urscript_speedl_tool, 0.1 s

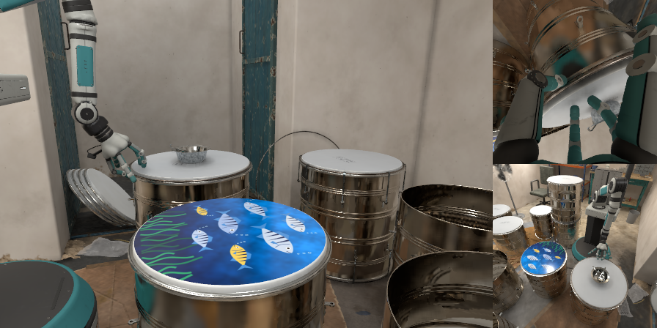R -400 317 1176, 49 81 32, 68 -58 44, 48, tips 0 -34 147, 113 -36 129, 18 25 146, -19 25 147, -113 -36 129. Camera 899, 0 25 97, 100 0 0

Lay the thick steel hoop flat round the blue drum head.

speedl(in_tool([0.002, 0.013, -0.013, 0.00, 0.00, 0.00]), a=5)
rq_move(199)
set_thumb([0.000, 0.000, 0.000])
set_index([0.000, 0.000, 0.000])
set_middle([-0.022, -0.027, 0.000])
set_ring([0.021, -0.032, 0.000])
set_little([0.000, 0.000, 0.000])
